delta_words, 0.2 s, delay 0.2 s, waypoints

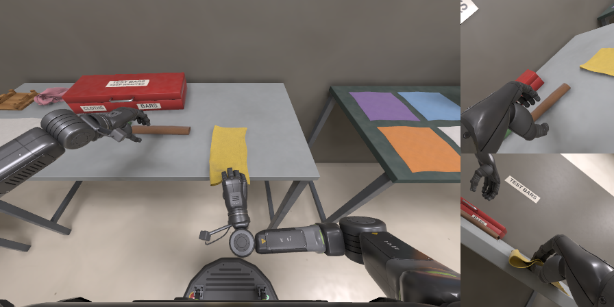R -12 520 328, -12 48 87, -7 -88 48, 0, tips 16 41 123, 22 54 125, 5 53 125, -13 49 122, -28 51 109. L -311 416 449, 9 94 33, -24 34 -91, 50, tips 15 -14 124, 21 -79 125, 4 -79 125, -12 -80 122, -28 -82 109. Base. Head 0 49. Camera 1397, 0 77 64, 100 0 0

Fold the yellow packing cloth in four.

R up 28 away 16 tipnear 6 tipright 1t501517493i498488495m500496498r500500500l500501500 L away 1 open 1t500501500i500500500m500500500r500500500l501501500 B500500500
